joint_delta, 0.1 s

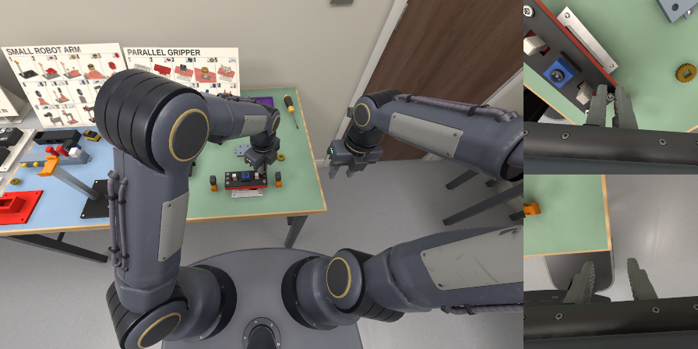R joints 13 1 16 119 -23 63 14, 337 -249 172, 0 0 -100, 0 -100 0, 40. L joints -50 48 -22 94 -1 51 77, 429 -36 80, 0 0 -100, 70 -72 0, 9. Torso joints 431. Base. Head -4 58. Camera 41 -6 670, 53 -4 -85, -7 -100 0

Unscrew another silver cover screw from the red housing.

L470508454503544501645497 B500500500
